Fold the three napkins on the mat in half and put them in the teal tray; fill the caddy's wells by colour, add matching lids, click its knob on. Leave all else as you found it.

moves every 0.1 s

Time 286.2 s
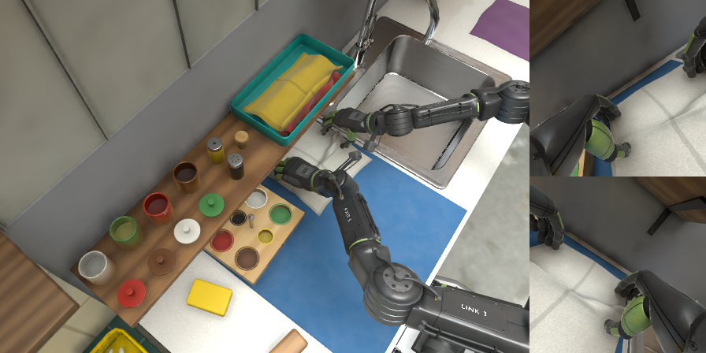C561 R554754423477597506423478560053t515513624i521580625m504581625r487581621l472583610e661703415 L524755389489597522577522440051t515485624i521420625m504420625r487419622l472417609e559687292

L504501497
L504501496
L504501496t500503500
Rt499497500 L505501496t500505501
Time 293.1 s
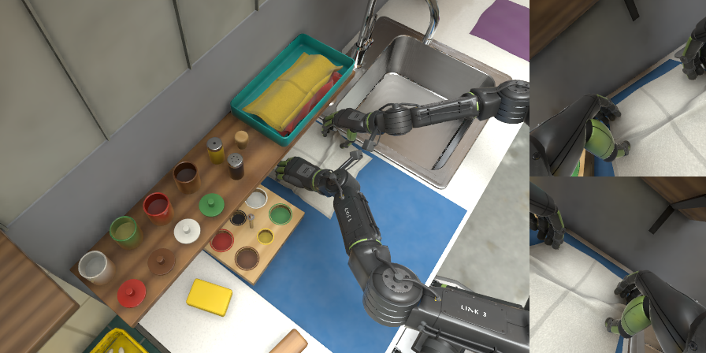C561 R555755423479598504423481561045t515517624i521576625m504578625r487576621l472578610e660703415 L525755389490597520577520439048t515483624i521420625m504420625r487421622l472419609e559686292

R502502499t500503500m500496500r500499500l500499500 L504498496499500498500t500499500i500504500m500504500r500503500l500503500
R502502499499500498500t501507499i500497500m500498500r500496500l501496500 L504499496498500498500t500494500m500502500r500503500l500503500
R503502499498500498500t500503500i500498500m500496500r500498500l501498500 L505500495498500498500t500500501i500504500m500504500r500501500l500501500
R502502499498500498500t501506500i500497500m500499500r500495500l500496500 L505500496498500498500t500494500i500503500m500502500r500504500l500504500
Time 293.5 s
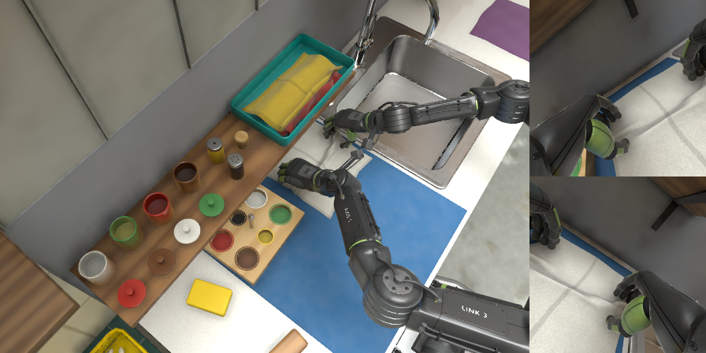C561 R556755422482598501422486561038t515521624i521573625m504574625r487573621l473575610e660702415 L527755387493598518577516439040t515479624i521425625m504424625r487425622l472424609e559685291

R502502499499500498500t500502500m500497500r500499500l500499500 L504500496498500497500t500501500m500503500r500501500l500501500e500497503
R502502499499500498500t501506500i500497500r500496500l500496500 L503501497498500497500e501495504
R502502499499500498500t500501500i500499500m500497500r501500500l500499500 L503502498498500498500t500501500m501500500e502499504
R501501499499500498500t501508499i500496500r500496500l500496500 L502501499498500498500i500501500m500501500
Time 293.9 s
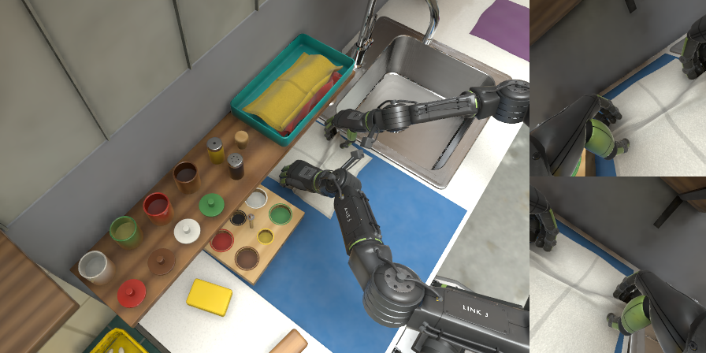C561 R556756422486599499422489562031t515524624i521570625m504571625r488569621l472571610e659702415 L528755386497599515578512439038t515479624i521427625m504427625r487427622l473425609e559684292

R502501499499500499500t501517496i500491498m500495499r500496500l500496500 L502504499t501500500i500499500m499500500r500501500l500501500
R502501499499500499500t502525493i500487497m500494498 L501503499499500499500t500494499i500503500m500502500
Rt501518494m500494498r500496500l500497500 L502502498499500499500t500499500i500499500m501500500r500502500l500502500
Rt500504500i500496500m500497500r500496500l500496500 Lt500491499i500504500m500502500r500505500l500505500
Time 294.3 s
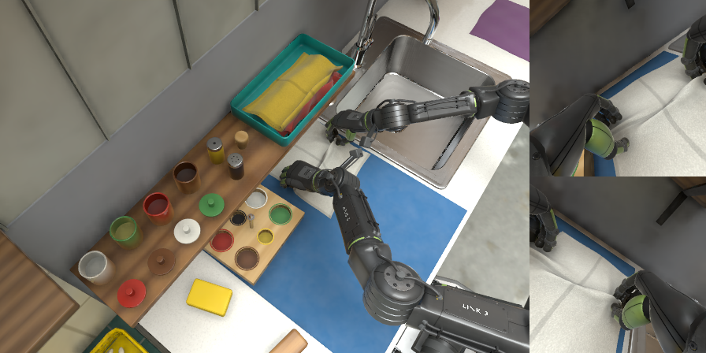C561 R557757422488599497422492562003t517544619i521559623m504565623r488565621l472567610e658702415 L529756386499599513578509438035t515477624i521428625m504428625r487428622l473426609e559684292

Rt499495503i500500501r500496500l500496500 Lt501485497i500507499m500504499
Rt499493503i500501501r500496500l500496500 Lt501485497i500508499r500504500
Rt499494502m500499501r500496500l500496500 Lt501492498m500504499r500504500l500503500
Rt499495502 Lt500500501r500504500l500504500
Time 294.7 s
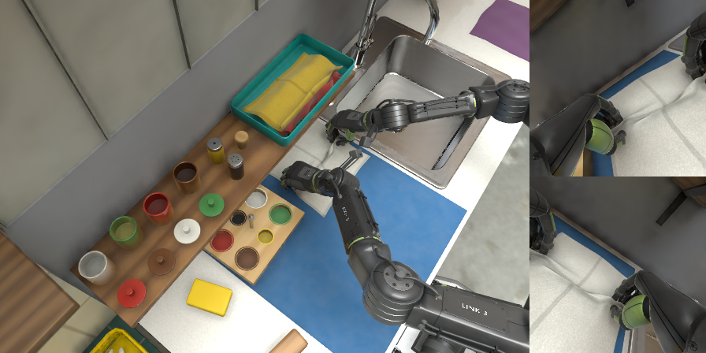C561 R556756422488599497422492562008t516538622i521560624m504564624r488560622l472562610e658702415 L528757386500599513578508438016t516464622i521435624m504432624r487433622l473431609e559684292

Rt500496502i500501501 Lt500503501i500500501m500502500l500504500
Rt500497501r500499500 Lt500504502m500501501r500502500l500503500
Rr500499500l500499500 Lr500502500l500502500
Rt499487501i500508500m500506500r500511500l500508500 Lm500501501r500503500l500502500
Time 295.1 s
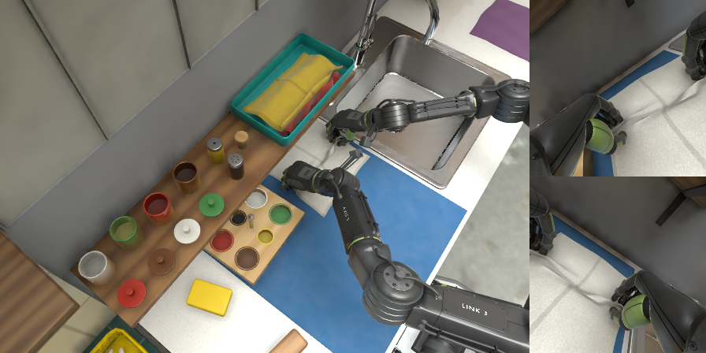C561 R556756422488599497422492562011t515536623i521561625m504563625r488558621l472560610e659702415 L528757386499599513578509438017t516466623i521435625m504433625r487437622l473435609e559684292

Rt499485501 Li500501500m500502500l500503500
Rt500484501l501507500 Lr500502500
Rt500487501l500505499 L501500499t499502501
Lr500501500
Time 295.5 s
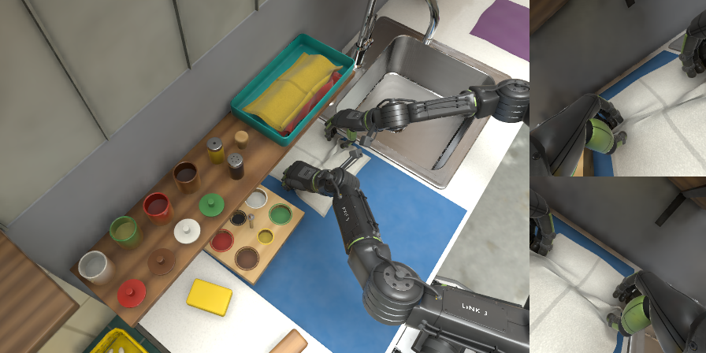C561 R556756422487599497422492562031t515523624i521569625m504569625r488569621l472570609e658701415 L528757386499599513578509438016t516466623i521436625m504435625r487439622l473438609e559684292

Lm500501500r500501500l500501500
Rt499500501i500496500m500496500r500495500l500495500 Lt499501500i500501500r500502500
Rt500503500 Lt500493498i500505499m500503499l500501500
Rt500504500i500496500m500496500r500495500l501495500 L500500499t501484494i500510497m500506498
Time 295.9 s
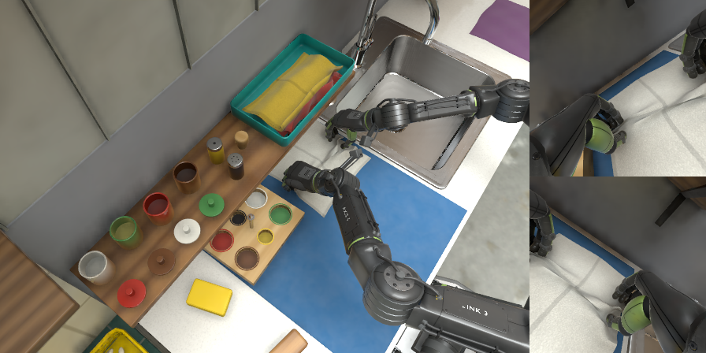C561 R557756422488599497422492562027t515523624i521565625m504566625r488565622l472566609e658701415 L529757386499599513578508438010t516463623i521439625m504437624r487441622l473439609e559684292

Rt500504500i500496500m500496500r500495500l500495500 L499500500t502479492i499512496m500507498l500501500
R500501500t500504500i500496500m500496500r500495500l500495500 Lr500501500
Rt500505500i500496500m500496500r500495500l500496500 L501500501i499509497m500504499l500502500
R500502500t500506500i500496500m500496500r500495500l500495500 L500500501t502487495r500502500
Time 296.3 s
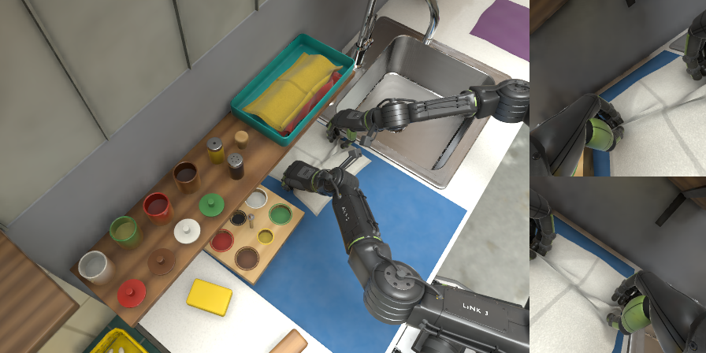C561 R556756422488599497422492562021t515524625i521560625m504561625r487559622l472561609e658701415 L528757386499599513578509438000t516456621i520441624m504441624r487442622l473440609e560685293

Rt500507500i500496500m500496500r500495500l500495500 Li500510497m500504499
Rt500502499i500495500m500496500r500495500l500495500 L500500500t502486494i500511497r500502500l500501500
Ri500495500m500496500r500495500l501495500 L500501501m500505499l500502500
Ri500495500m500495500r500495500l500495500 L500501501t502485494i500512496r500502500
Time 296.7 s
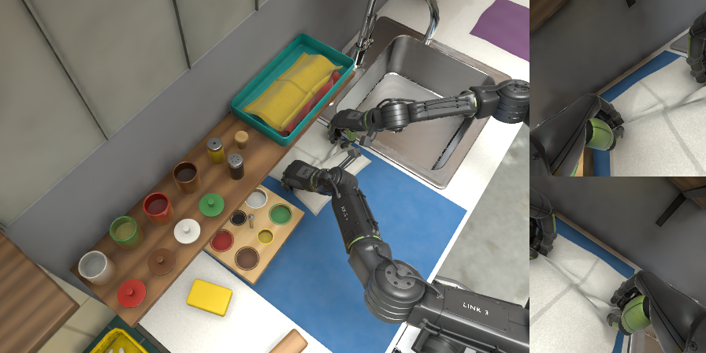C561 R556756422488599497422492562016t514524624i521555625m504556625r487552622l472554609e658701415 L527757387499599513578509438000t516456621i521441625m504442624r487444622l473442609e560685293

R500502501t501502500i500495500m500495500r500495500l500495500 Lm501506498l500502500
Ri500495500m500495500r500495500l500496500 Li499513496
Ri500495499m500495500 Lt502484493r500502499
Rt500503500i500495499m500495500 Ll500501500
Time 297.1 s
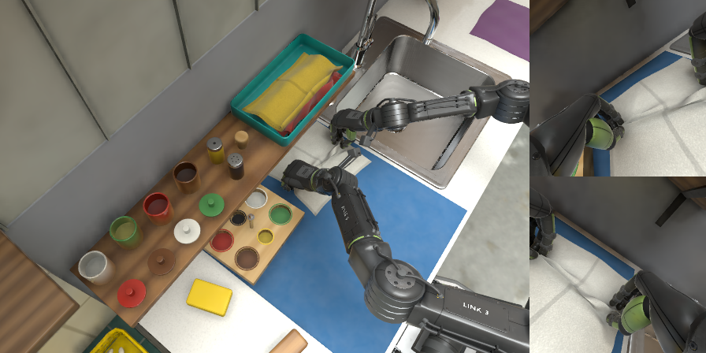C561 R556756422488599497422492562012t515523625i521550625m504550625r487547622l472549609e658701414 L527757387499599513578509438000t516456622i520441625m505442625r487445622l473444609e560685293

Rt501514498i499496498m500498499 Li500514495m500507498
Rt502524494i499491496m501497497
Rt503533489i499488494m501494496 Lt502483492r500501500l499501500
Rt502528490 Lm500507497
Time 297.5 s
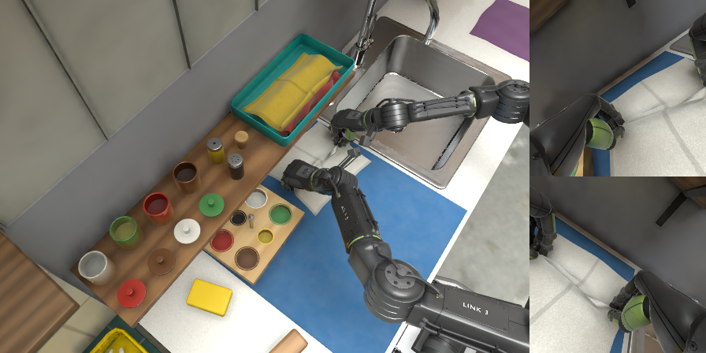C561 R556756422488599497422492562000t516530624i520544623m504547624r487547622l472549609e658701414 L527757387499599513578509438000t516456622i522441625m504443625r487446621l473445609e560685293

Ri499490495 Ll500501500
Rm500495498
Ri500487494m500494498
Rt502526490 Lr500501500
Rt502527490
Rt502528490m501493497
R501500499 L501501499
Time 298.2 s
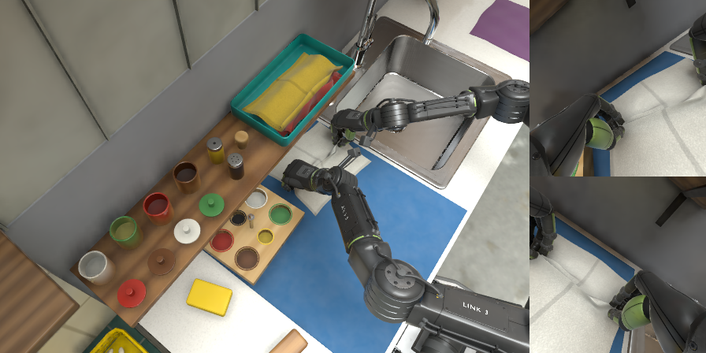C561 R556756422488599497422492562000t516532625i521546624m503547625r487547622l472549609e658702414 L527757387499599513578509438000t516456622i522441625m504443625r487447622l473446609e560685293

hold
R500500500t502528489
L501500499
R501499499
hold
Lt502482492
hold
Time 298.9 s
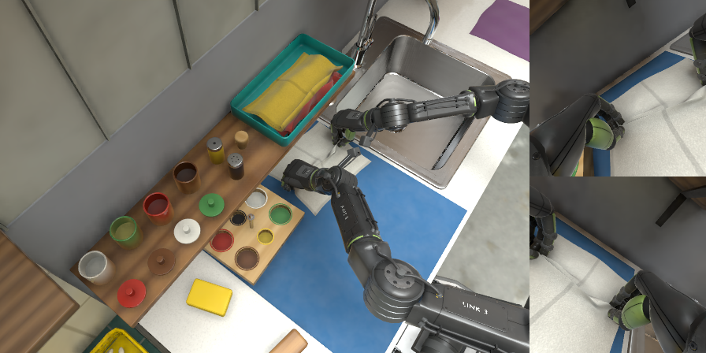C561 R556756422488599497422492562000t516532625i521546624m503547625r487547622l472549609e658701415 L527757387499599513578509438000t516456622i522441625m504443625r487447622l473446609e560685293

L502499498
R501498500
hold
L501499499i498515494
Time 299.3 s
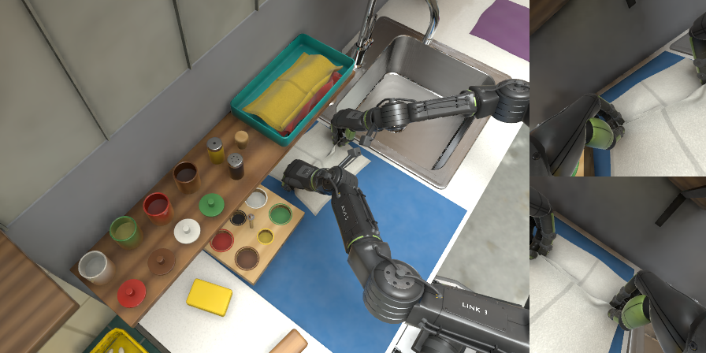C561 R556756422488599497422492562000t516532625i521546624m503547625r487547622l472549609e658701415 L527756387499599513578509438000t516456622i522441626m504443625r487447622l473446609e560685293

R501497499 L501497499
R501495499 L501496499
R501494499 L501494499
R501492499 L501491499
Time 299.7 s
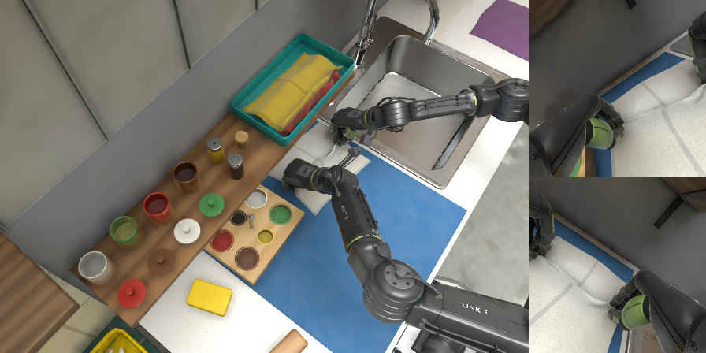C561 R556754422488599497422492562000t516532625i521546624m503547625r487547622l472549609e658701415 L527755387499599513578508438000t516456622i520441625m504443625r487448622l473446609e559684293

R501490499 L501489499
R502489499 L501488499
R502489498 L502488499
R502489499 L502488498
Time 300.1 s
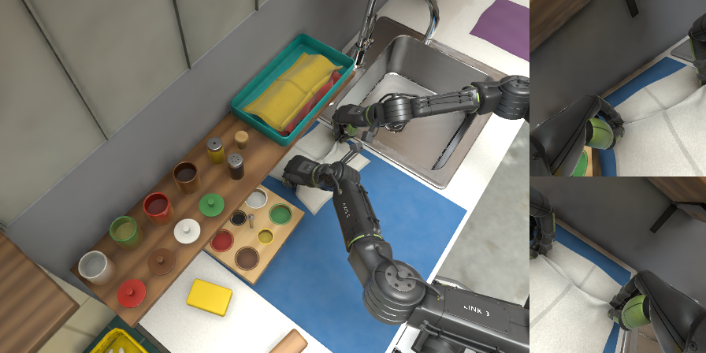C561 R556750422488599497422492562000t516532625i521546624m503547625r487547622l472549609e659699416 L528751387499599513578509438000t516456622i520441625m504443625r487448622l473446609e559682292

R502489499 L502488498
R502489498 L502488498
R502490498e497494501 L502490499
Re498495501 L501494499e501496502
